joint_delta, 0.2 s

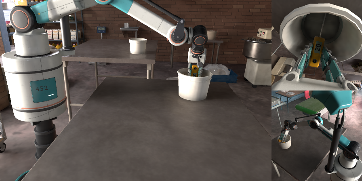R joints -45 73 118 32 86 97, 541 704 126, -32 42 -85, -80 -60 1, 37. Torso joints 256. Camera 1251 -258 466, -74 57 -36, 61 79 1

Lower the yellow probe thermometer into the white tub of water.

R500498502497498498490
